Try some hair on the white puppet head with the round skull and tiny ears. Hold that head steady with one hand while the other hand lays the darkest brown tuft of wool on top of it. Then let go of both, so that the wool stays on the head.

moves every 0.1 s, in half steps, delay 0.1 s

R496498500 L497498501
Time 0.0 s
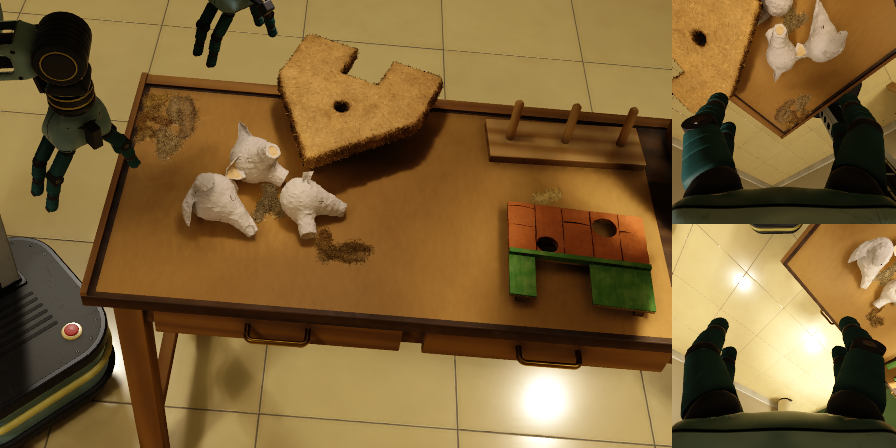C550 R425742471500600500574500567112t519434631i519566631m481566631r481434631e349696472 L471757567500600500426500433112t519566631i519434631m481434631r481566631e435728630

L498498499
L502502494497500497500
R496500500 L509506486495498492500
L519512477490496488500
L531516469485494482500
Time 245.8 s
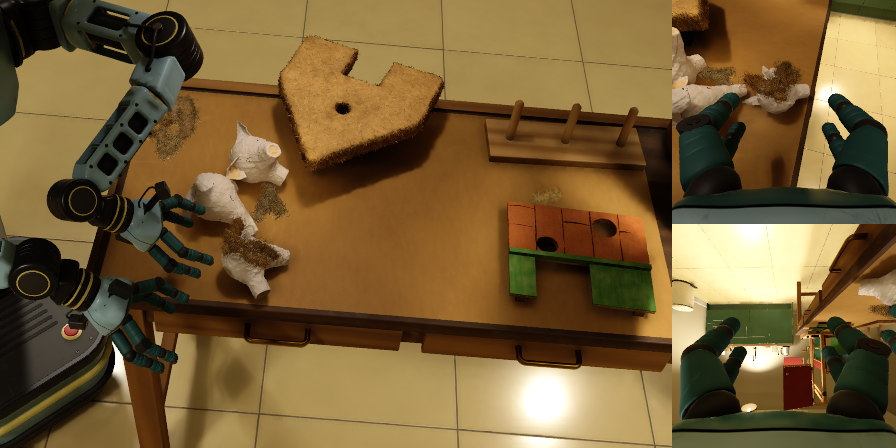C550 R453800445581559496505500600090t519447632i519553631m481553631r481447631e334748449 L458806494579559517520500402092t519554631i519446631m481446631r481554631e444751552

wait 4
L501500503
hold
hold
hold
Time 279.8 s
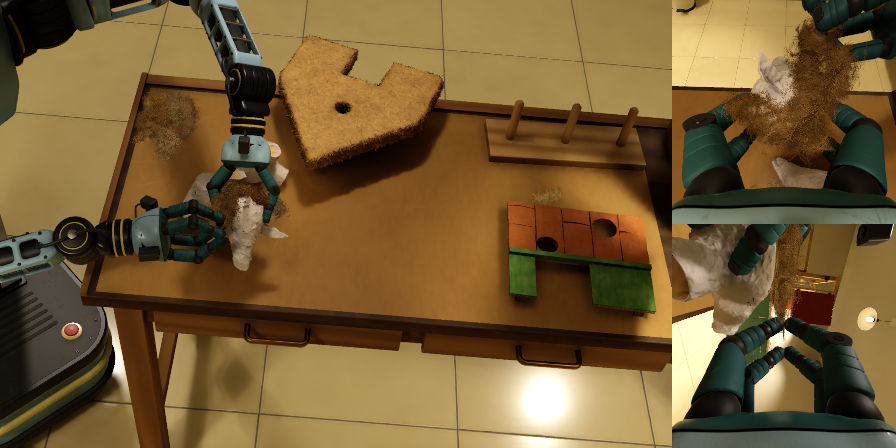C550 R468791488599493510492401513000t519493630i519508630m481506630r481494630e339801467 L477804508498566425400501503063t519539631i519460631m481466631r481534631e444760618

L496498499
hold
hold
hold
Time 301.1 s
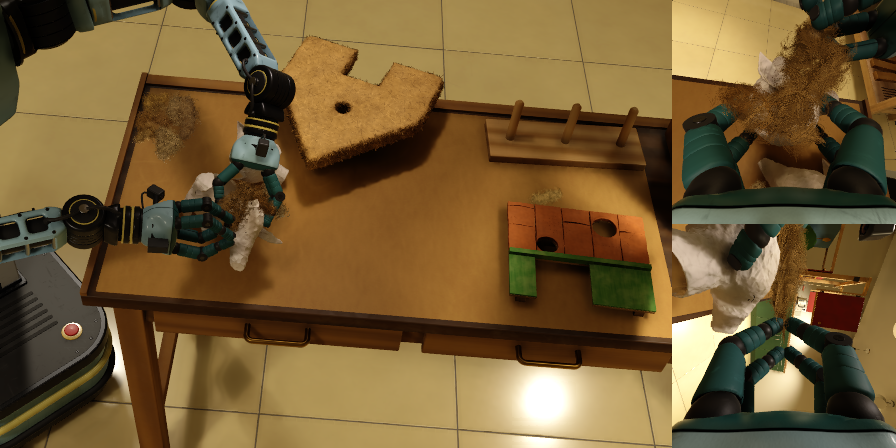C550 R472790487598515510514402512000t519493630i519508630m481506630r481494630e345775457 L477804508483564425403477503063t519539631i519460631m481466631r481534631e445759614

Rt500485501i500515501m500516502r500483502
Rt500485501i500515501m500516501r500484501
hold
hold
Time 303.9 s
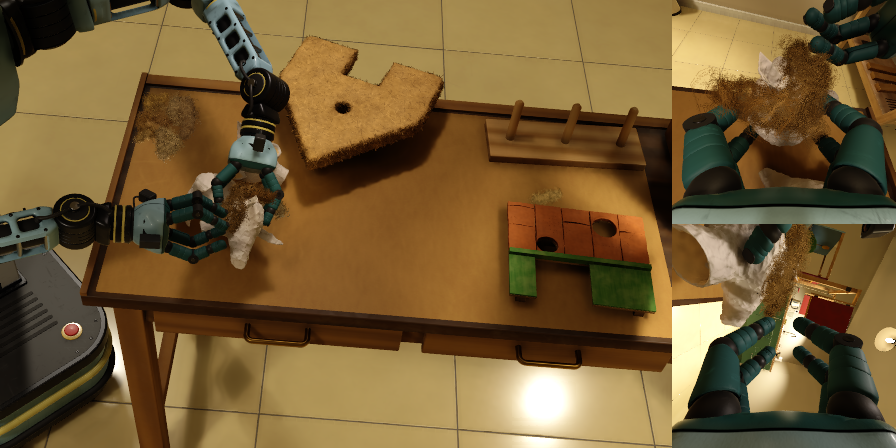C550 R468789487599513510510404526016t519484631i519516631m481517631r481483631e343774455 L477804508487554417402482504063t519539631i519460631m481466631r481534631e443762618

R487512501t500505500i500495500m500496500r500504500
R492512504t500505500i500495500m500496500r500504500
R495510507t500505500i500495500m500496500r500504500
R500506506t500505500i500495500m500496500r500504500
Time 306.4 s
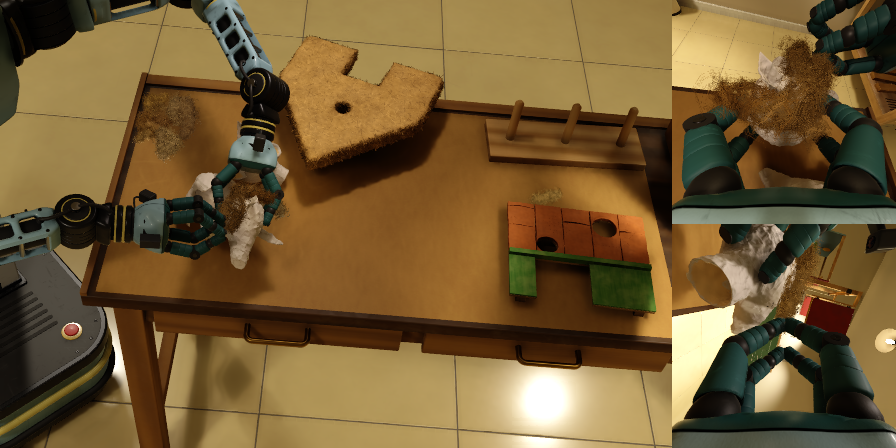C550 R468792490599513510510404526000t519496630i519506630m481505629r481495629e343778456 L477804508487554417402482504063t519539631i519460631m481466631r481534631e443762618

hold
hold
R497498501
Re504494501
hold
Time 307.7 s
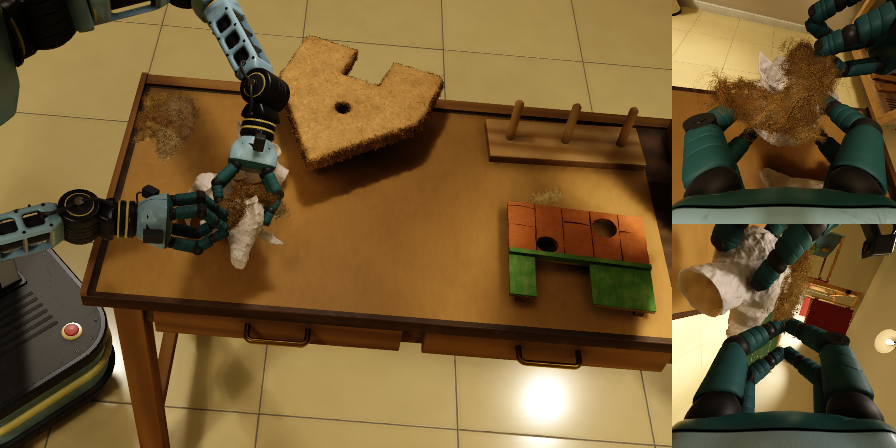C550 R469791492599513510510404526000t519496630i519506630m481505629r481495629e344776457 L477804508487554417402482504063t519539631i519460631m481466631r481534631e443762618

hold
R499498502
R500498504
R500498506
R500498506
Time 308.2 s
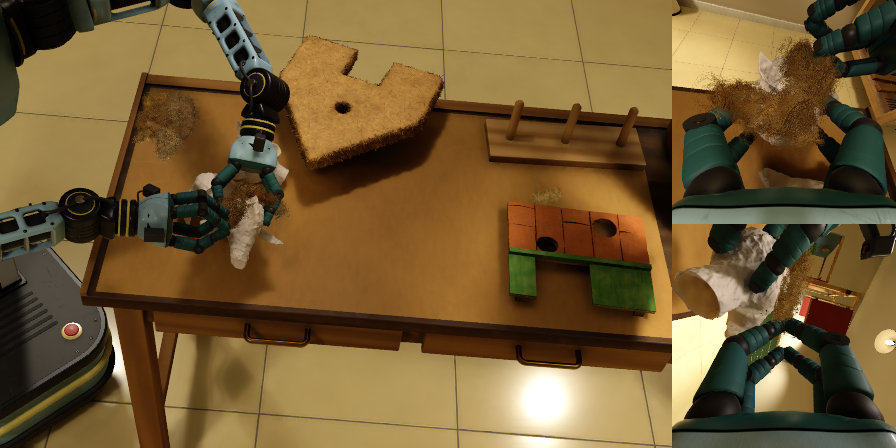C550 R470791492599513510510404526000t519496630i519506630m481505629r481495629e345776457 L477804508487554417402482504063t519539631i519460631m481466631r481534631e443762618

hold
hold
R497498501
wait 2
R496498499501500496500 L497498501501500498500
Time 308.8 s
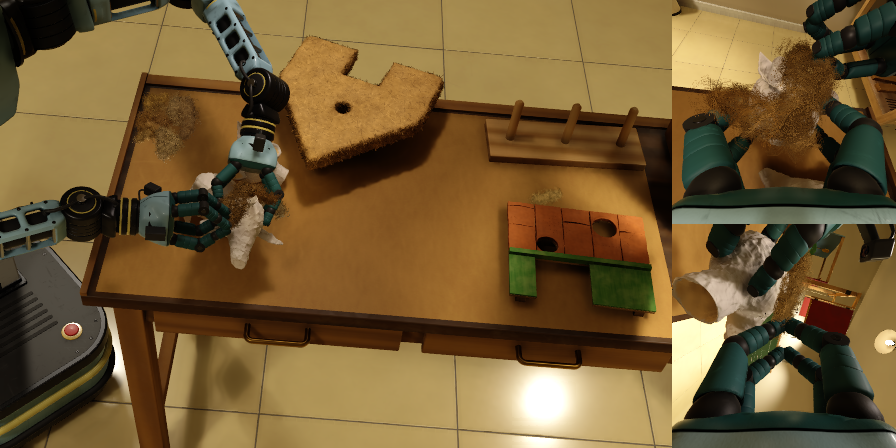C550 R470791493599513510510404526000t519496630i519506630m481505629r481495629e345776458 L477804508487554417402482504063t519539631i519460631m481466631r481534631e443762618

R494500498502500494500 L497498501504500495500
R493502497505500491500 L498496499505500491500
R491504496509500488500 L498496499508500490500
R491506496509500486500 L496496499509500486500
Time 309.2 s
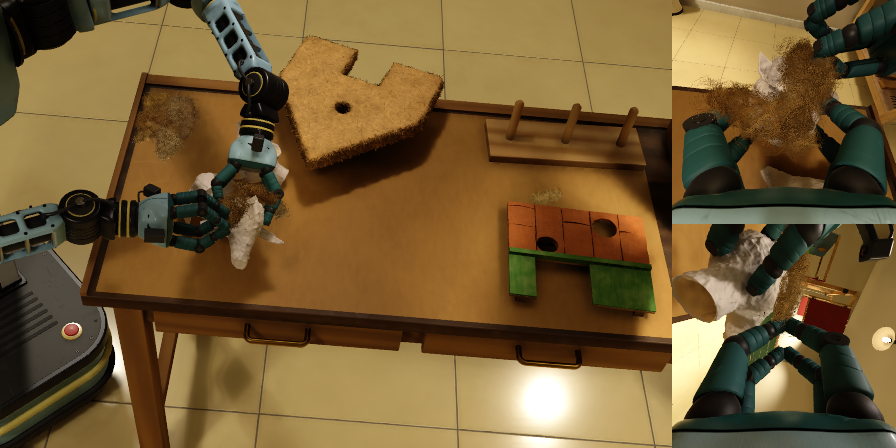C550 R470791493599510510507403524000t519496630i519506630m481505629r481495629e344779458 L477804508488556418401484503063t519539631i519460631m481466631r481534631e443762618

R491508495510500485500 L496496500510500485500
R491508495511500483500 L496496500510500485500
R491510496511500483500 L497494501510500485500
R491510496511502483500 L496496499510500485500
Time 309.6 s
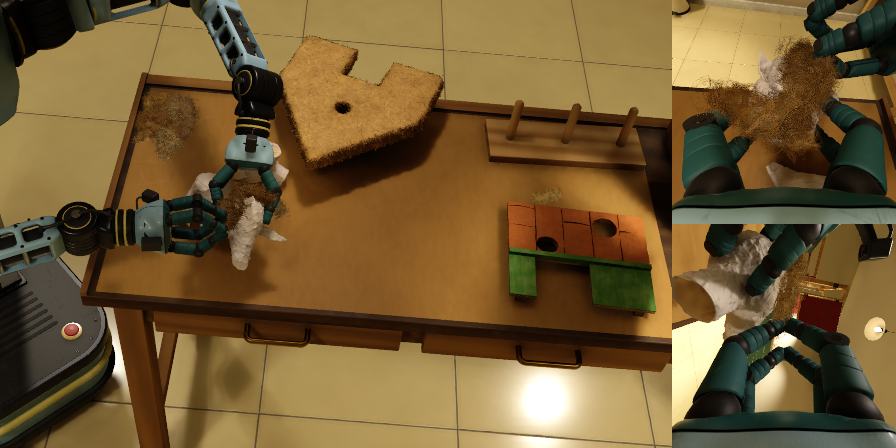C550 R469792492599500511498402518000t519496630i519506630m481505629r481495629e342790460 L477804508493561421400493503063t519539631i519460631m481466631r481534631e443762619

R491510496510502485500 L496496499509500486500
R493508497507502488500 L498496499509500488500
R494504498505500491500 L497496501505500491500
Le500492496
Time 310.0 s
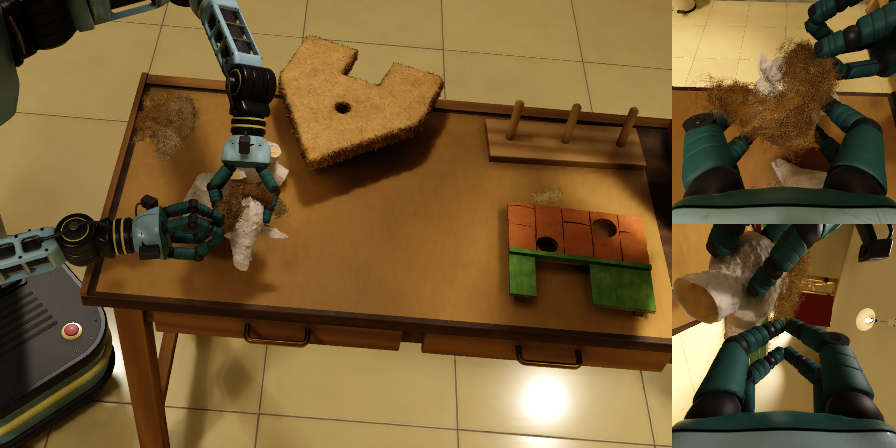C550 R468794491599492510491401513000t519496630i519506630m481505629r481495629e339801466 L477804508498566425400500503063t519539631i519460631m481466631r481534631e444761618

R496498499
hold
hold
hold
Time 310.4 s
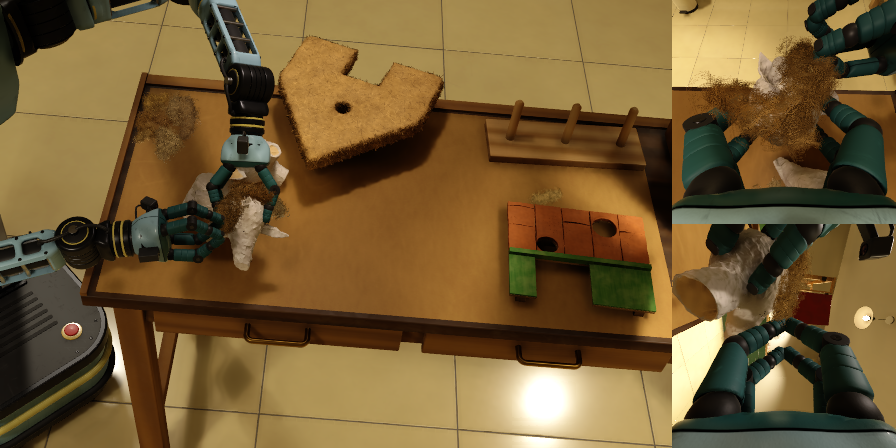C550 R468794491599490510489401512000t519496630i519506630m481505629r481495629e338804468 L477804508499567425400502503063t519539631i519460631m481466631r481534631e444760618

R496498499
R494498498
R493498495
R491498495
R492500493
R492500493
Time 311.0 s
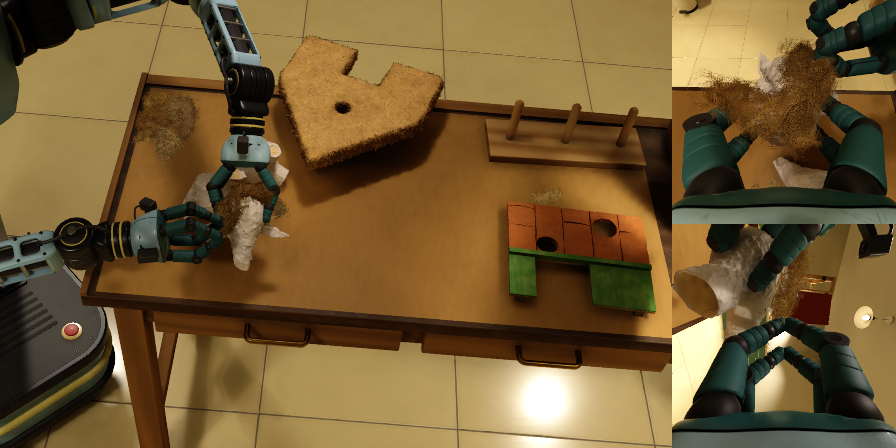C550 R467794490599490510489401512000t519496630i519506630m481505629r481495629e338804468 L477804508499567425400502503063t519539631i519460631m481466631r481534631e444760618

Rm500469475r500531475
Rt500518488i500471480m500475482r500524482
Rt500512493i500480488m500484490r500516490
Rt500505497i500489494m500493496r500507496
Rt500499500i500499499m500503500r500497500
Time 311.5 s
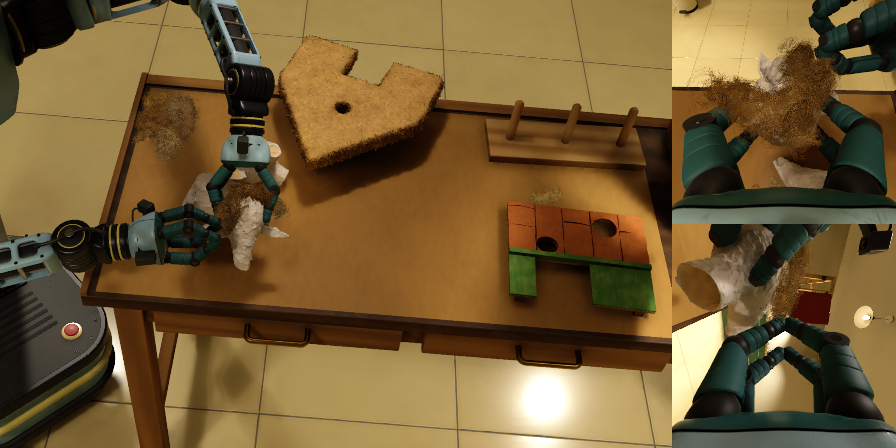C550 R466794489599490510489401512000t519496630i519506630m481505629r481495629e337804467 L477804508499567425400502503063t519539631i519460631m481466631r481534631e444760618

Rm500503500
Ri500499499
hold
Rm500499500r500501500
Rt500498501i500501501m500501502r500498502
hold
Ri500500501m500500502r500500502
Rt500501500i500499500m500497500r500502500
Ri500498500m500496500r500503500
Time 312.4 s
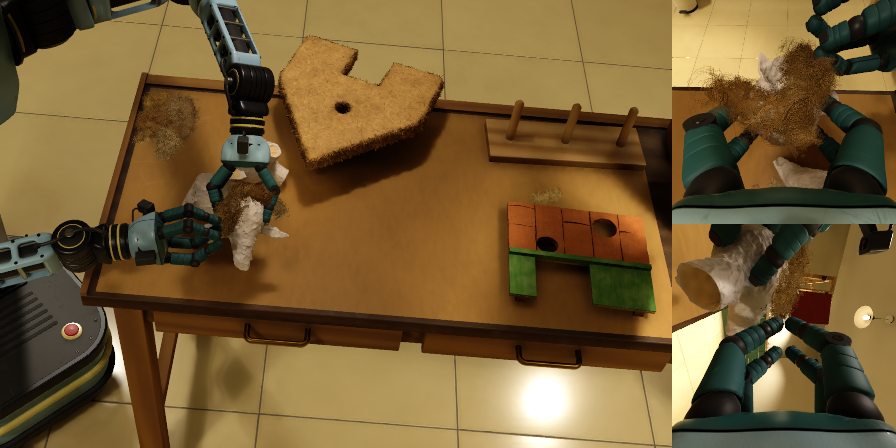C550 R466794489599490510489401512000t519492631i519508631m481509631r481491631e337804467 L477804508499567425400502503063t519539631i519460631m481466631r481534631e444760618

Rt500498500i500501500m500499500
Rt500508495i500486492m500486492r500514493
Rt500518489i500472482m500473482r500527483
Rt500524484i500465472m500465472r500535473
Rt500517490i500473481m500473481r500527481
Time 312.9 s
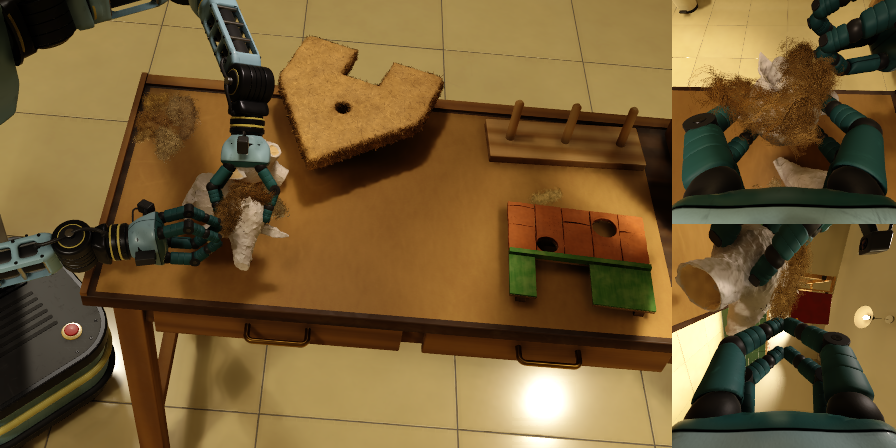C550 R466794489599490510489401512000t519495629i519505629m481504630r481495630e337804467 L477804508499567425400502503063t519539631i519460631m481466631r481534631e444760618

Rt500511495i500482489m500481489r500518489
Rt500504498i500491495m500491495r500509495
R499498504500500504500t500498501i500501500m500500499r500499500
R502498505500500511500t500497502i500503502m500503501r500499501e514456469
R504498508499500515500t500497501r500499501
R502498507498500516500t500499501m500501501
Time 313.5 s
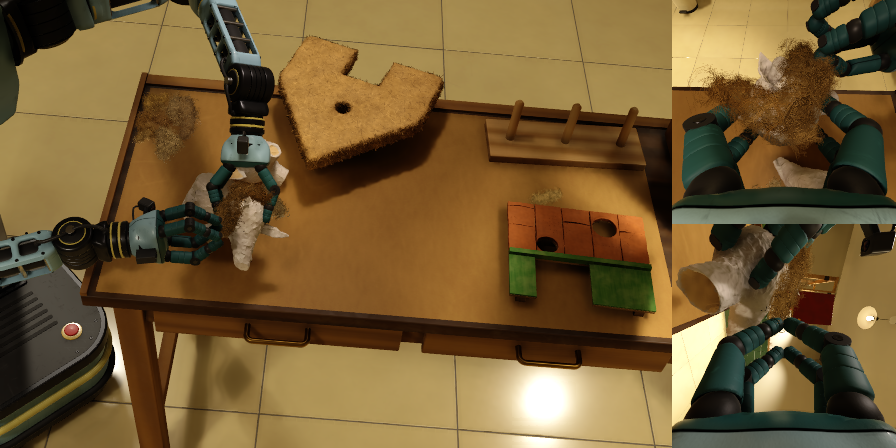C550 R467794490599493510491401511000t519492630i519507630m481507630r481493630e338802466 L477804508499567425400502503063t519539631i519460631m481466631r481534631e444760618

R497498507500500513500t500501500r500501500
R493498506i500497500m500498500r500502500
R493498508t500499500i500501500m500501500r500499500
R493496508t500507496i500486492m500487493r500513493
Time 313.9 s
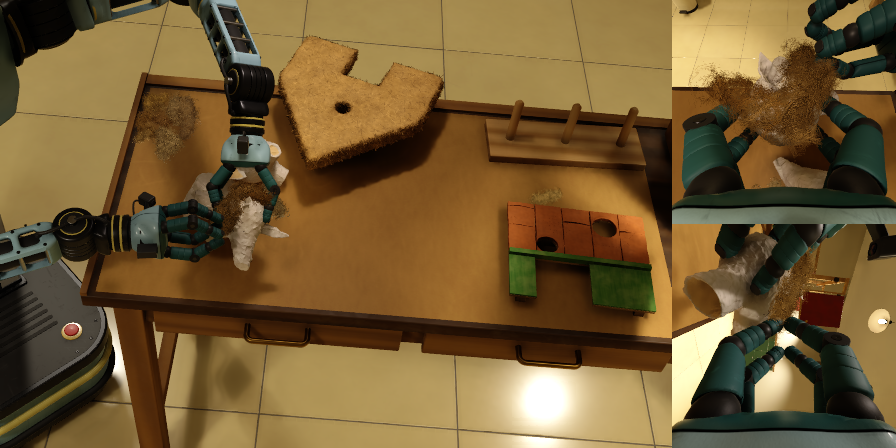C550 R467795491600500510499401512000t519492631i519507631m481508631r481493631e339794461 L477804508499567425400502503063t519539631i519460631m481466631r481534631e443760618

R493496506t500517490i500473482m500473483r500527483
Rt500524485i500465473m500465473r500535473
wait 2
R497498503
R496498505m500466474
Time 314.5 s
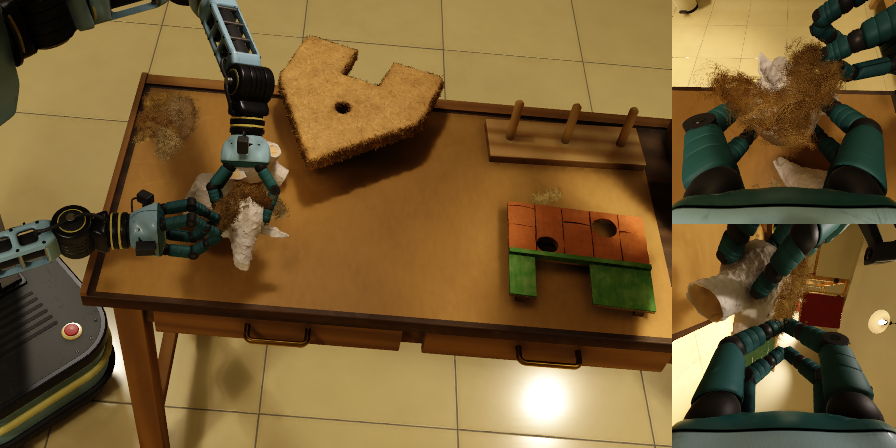C550 R466794492599500510499401512000t519494629i519504629m481505630r481495629e339793460 L477804508499567425400502503063t519539631i519460631m481466631r481534631e443760618

R495496509
R495496509
R495494507
R495494507
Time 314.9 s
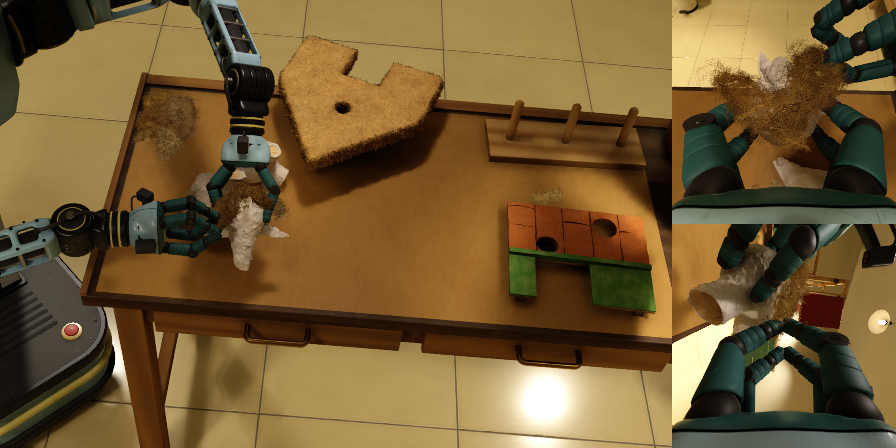C550 R466794493599500510499401512000t519494629i519504629m481505629r481495629e339793460 L477804508499567425400502503063t519539631i519460631m481466631r481534631e443760618

hold
hold
hold
hold
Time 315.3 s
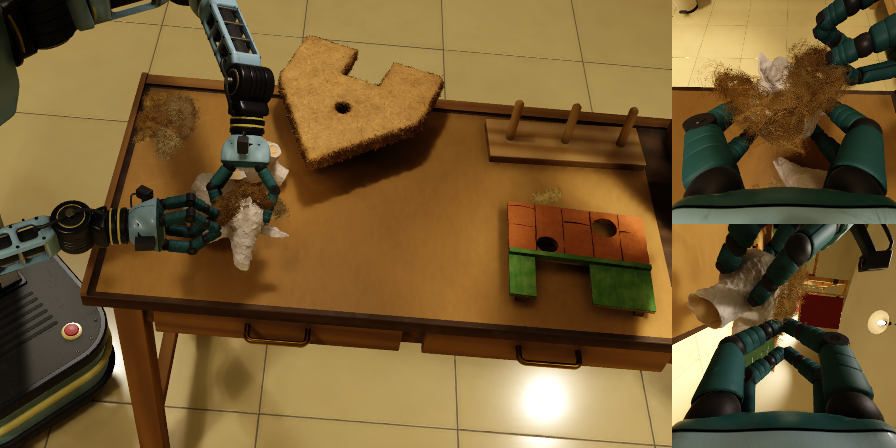C550 R466794494599500510499401512000t519494629i519504629m481505629r481495629e340793460 L477804508499567425400502503063t519539631i519460631m481466631r481534631e443760618

R497498501
R499498502
hold
R501498503
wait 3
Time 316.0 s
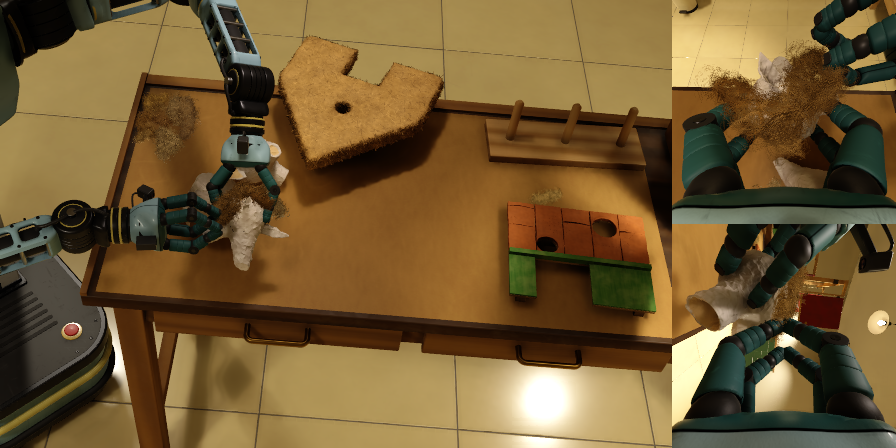C550 R466794494599500510499401512000t519494629i519504629m481505629r481495629e340793461 L477804508499567425400502503063t519539631i519460631m481466631r481534631e443760618

R496498499502500501500 L496498499502500501500
R497498497504500501500 L496498499504500501500
R497500497507500503500 L496496499507500503500
R498500495509500504500 L497496501509500504500
R498502495511500504500 L497496501511500504500
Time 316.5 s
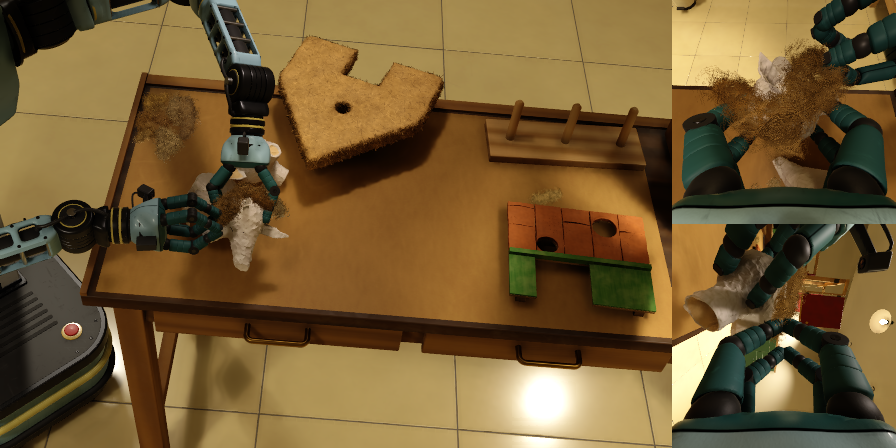C550 R466794494599501510500400510000t519494629i519504629m481505629r481495629e340793461 L477804508499568427400501503063t519539631i519460631m481466631r481534631e444760618

R498500495511500504500 L497496501511500504500
R499500497509500504500 L498496499509500504500
R497500497507500503500 L498496499507500503500
hold
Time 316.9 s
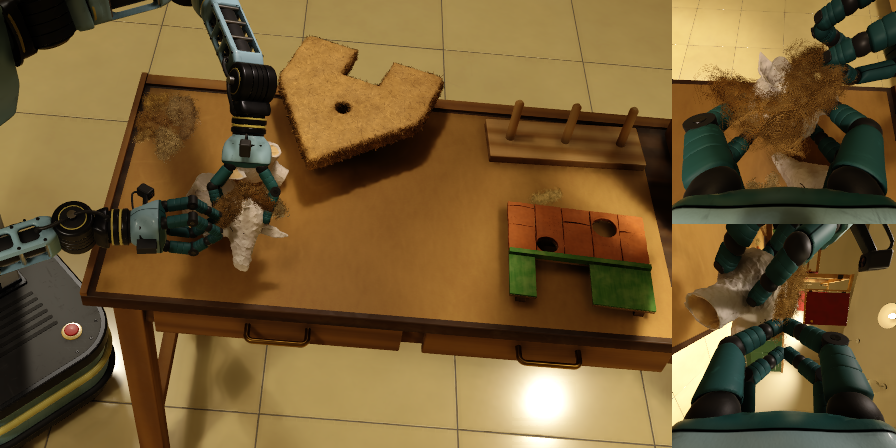C550 R467794493599503510503400503000t519494629i519504629m481505629r481495629e340792460 L477803508497572431400498503063t519539631i519460631m481466631r481534631e445759615

R494498498
R493498497
R493498495
R491500495
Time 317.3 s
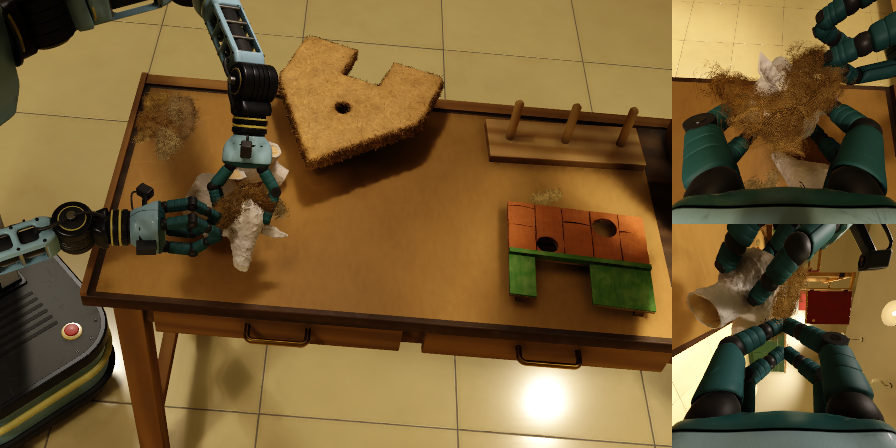C550 R466794493599504510503400502000t519494629i519504629m481505629r481495629e340792460 L477803508496574433400497503063t519539631i519460631m481466631r481534631e445758615

R493498495
hold
R496498499t499519489i500470478m500470478r500530478
Rt500513492i500478485m500477485r500523485
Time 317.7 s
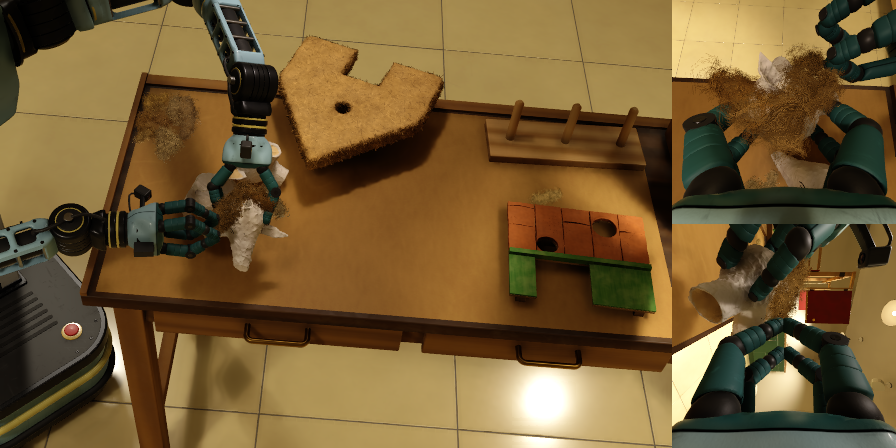C550 R465794492599504510503400502000t519494629i519504629m481505630r481495630e339792459 L477803508496574433400497503063t519539631i519460631m481466631r481534631e445758615

Rt500507496i500487492m500486492r500514492
Rt500501500i500496498m500496498r500504498
Rt500498501i500501500m500501499r500499499
R494498498t500498501i500501500
R493498497498500499500m500500499r500500499 L496498499496500499500
R491496496494500498500t500504498i500493497m500493497r500507497 L496500500493500497500
R489496496489500494500t500514492i500479487m500479487r500521487 L496500500489500494500
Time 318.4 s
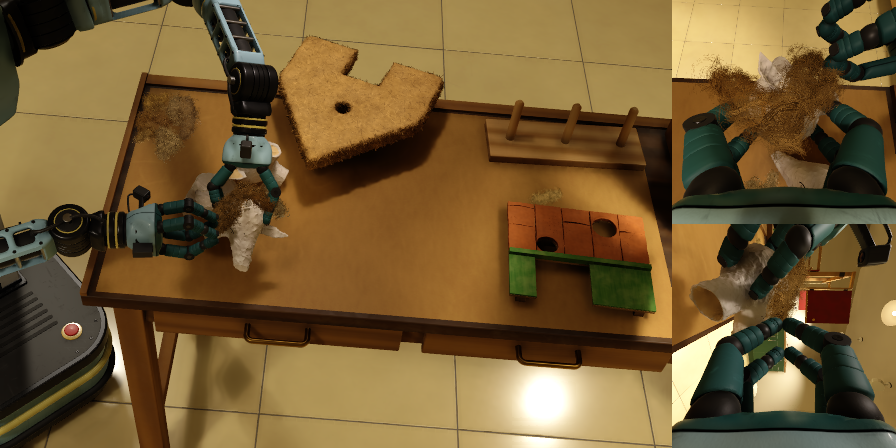C550 R465794492599504510503400502000t519491630i519506630m481507629r481493629e338792459 L477803508496573432400497503063t519539631i519460631m481466631r481534631e445758615

R487494495488500493500t500522486i500469476m500468476r500531476 L497500501489500494500
R486496493488500493500t500516490i500476482m500475482r500525482 L497498501489500494500
R488496493491500496500t500509495i500485490m500484490r500515490 L497498501491500496500
R489498494493500497500t500502499i500495497m500494497r500506497 L497498501493500497500
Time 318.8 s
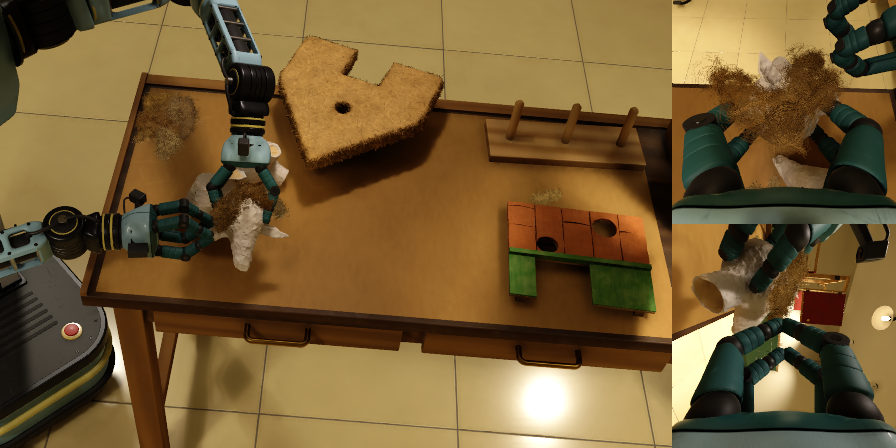C550 R463794491599501510500400509000t519493628i519503628m481505628r481495628e337793458 L477804508499569427400501503063t519539631i519460631m481466631r481534631e444760617

Rt500496501i500504501m500503501r500497501 L497500501494500498500
Ri500504501m500503501r500497501
Rt500497501
Rt500504499i500494497m500495497r500505497
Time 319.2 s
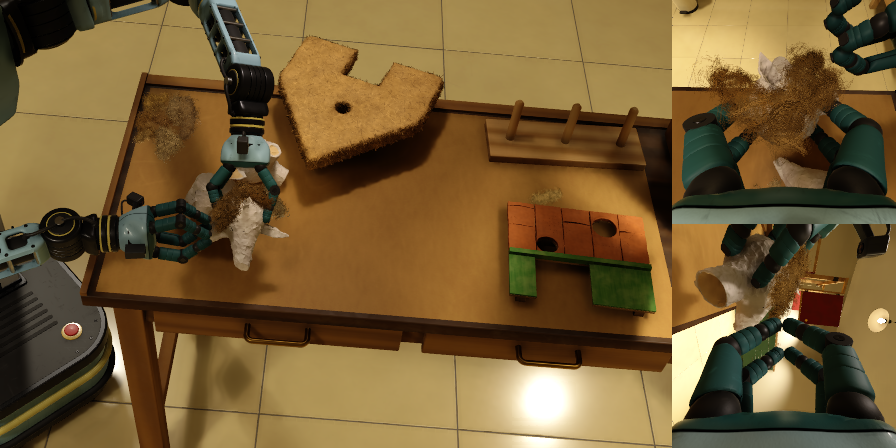C550 R463794490599500510499401511001t519490629i519507629m481508629r481492629e336794457 L477804508499566425400502503063t519539631i519460631m481466631r481534631e443760618

Rt500515493i500479488m500480488r500520488
Rt500523486i500468476m500469476r500531476
Rt500518489i500474481m500474481r500526481
Rt500511494i500483489m500483489r500517489
Rt500505498i500491495m500492495r500508495
Rt500498501i500501501m500501501r500499501
Rt500496502i500505502m500505502r500496502
Rr500496502
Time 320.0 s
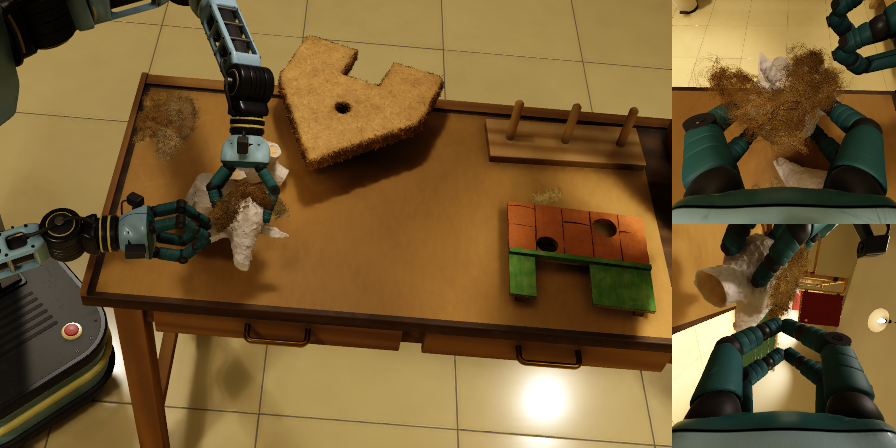C550 R463794490599500510499401511000t519492628i519504628m481506627r481494627e336794457 L477804508499566425400502503063t519539631i519460631m481466631r481534631e443761618

Rt500499500i500501500m500501500r500499500
Rt500511494i500484491m500484491r500516491
Rt499521488i500471480m500470480r500529480
Rt499522487i500470477m500470477r500530477
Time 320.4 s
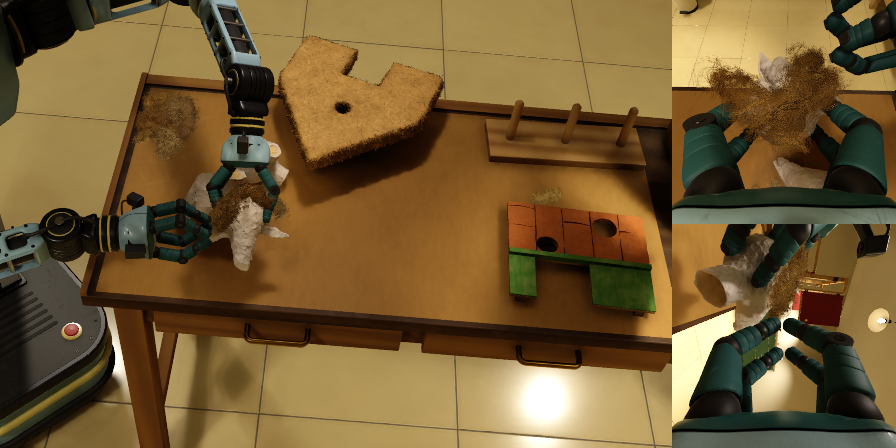C550 R463794490599500510499401511000t519491629i519505628m481507628r481493628e336794457 L477804508499566425400502503063t519539631i519460631m481466631r481534631e443761618

Rt500516491i500477484m500476484r500523484
Rt500509495i500486491m500485491r500515491
Rt500503499i500494497m500494497r500506497
Rt500496502i500504502m500503502r500497502
Rt500496502i500505502m500505502r500495502
hold
Rt500505498i500494497m500494497r500506497
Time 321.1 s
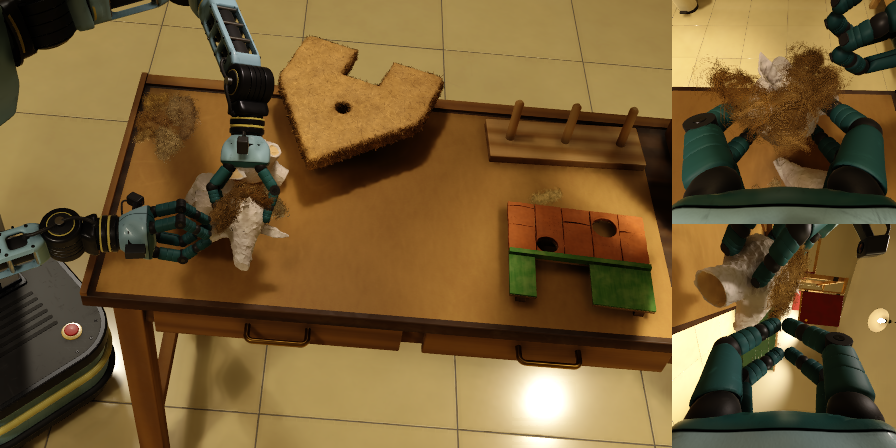C550 R463794490599500510499401511001t519489629i519506628m481508629r481492628e336794457 L477804508499566425400502503063t519539631i519460631m481466631r481534631e443761618

Rt500516492i500479487m500478487r500522487
Rt500524486i500468476m500467476r500533476
Rt500518490i500475482m500474482r500526482
Rt500511494i500483489m500482489r500518489
Rt500505498i500492496m500491496r500509496
Rt500498501i500502501m500501501r500499501
Rt500496502i500505502m500504502r500496502
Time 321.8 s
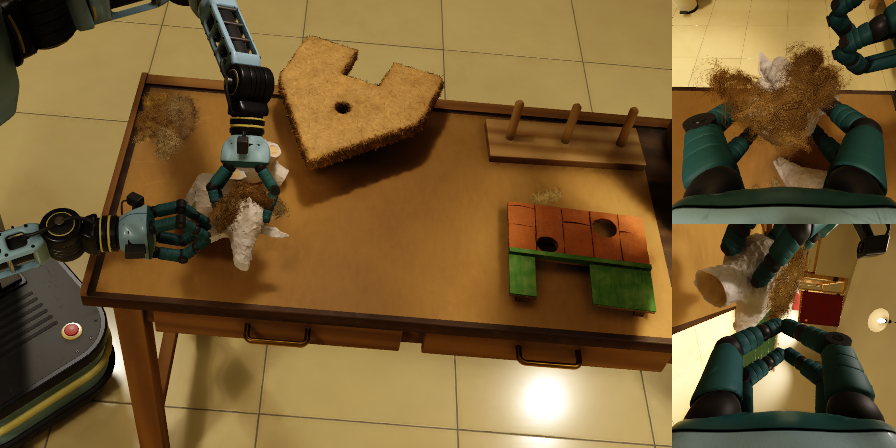C550 R463794490599500510499401511000t519492628i519504627m481506628r481494627e336794457 L477804508499566425400502503063t519539631i519460631m481466631r481534631e443761618

hold
hold
Rt500510495i500486492m500485492r500514492
Rt500520488i500472481m500472480r500528481
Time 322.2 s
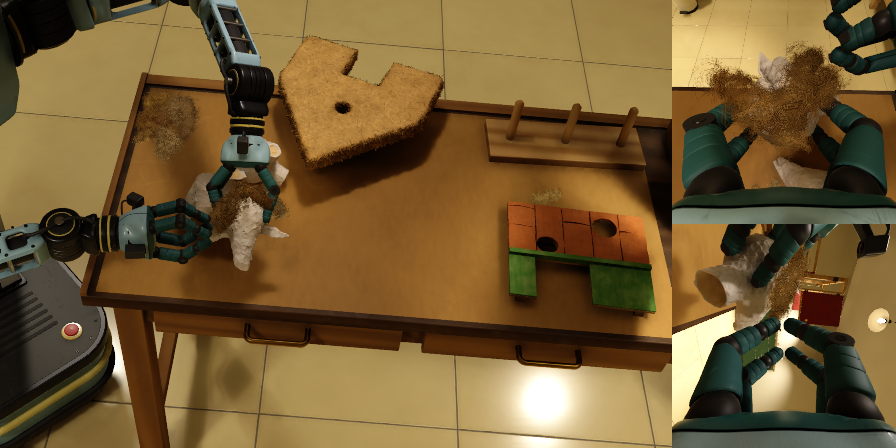C550 R463794490599500510499401511002t519489630i519507629m481509629r481492629e336794457 L477804508499566425400502503063t519539631i519460631m481466631r481534631e443761618

Rt500522486i500469477m500469476r500531477
Rt500514492i500479486m500478485r500522485
Rt500508496i500488493m500487492r500513492
Rt500501500i500497499m500496498r500504498
Rt500496502i500505503m500504502r500496502
Rt500496502i500505502m500504502r500496502
hold
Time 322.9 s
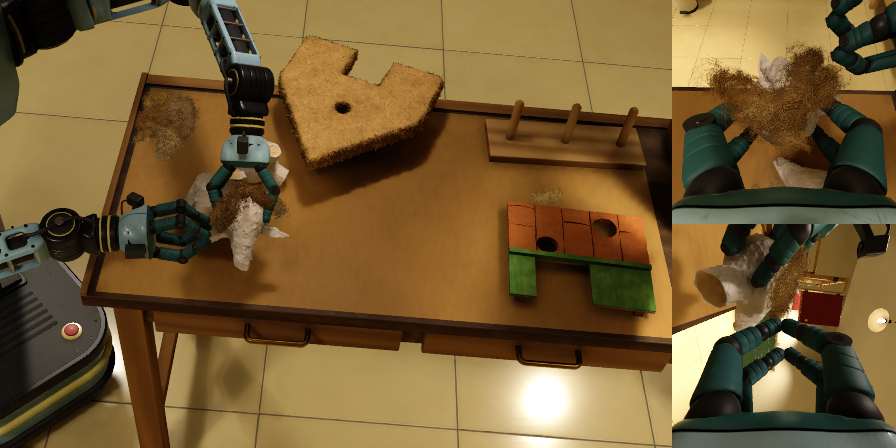C550 R463794490599500510499401511000t519490629i519505628m481507628r481493628e336794457 L477804508499566425400502503063t519539631i519460631m481466631r481534631e443761618

Rt500506498i500492496m500491496r500509496
Rt500517491i500477486m500476486r500524486
Rt500524486i500468476m500467476r500532476
Rt500518490i500476483m500474482r500526482
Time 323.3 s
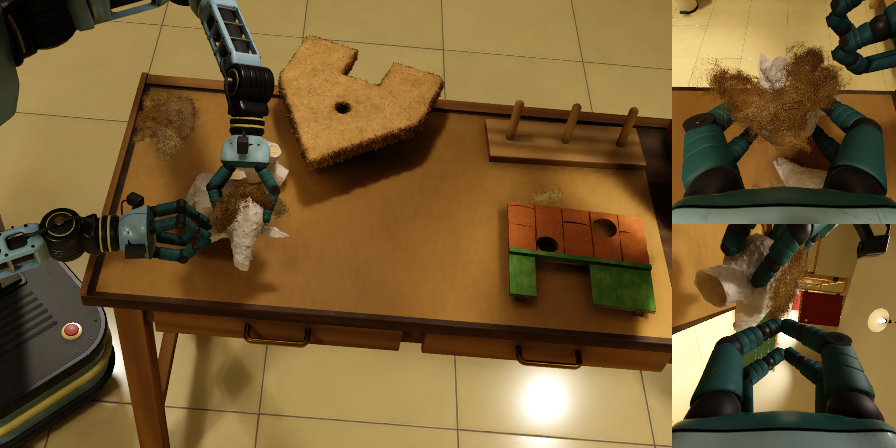C550 R463794490599500510499401511000t519493628i519503626m481505628r481495627e336794457 L477804508499566425400502503063t519539631i519460631m481466631r481534631e443761618

Rt500511494i500484490m500483489r500517489
Rt500504498i500494496m500492495r500508495
Rt500498501i500503501m500501500r500499500
Rt500496502i500505503m500504502r500496502
Ri500504502
Rt500501500i500499500m500499500r500501500
Rt500512494i500483490m500482490r500518490
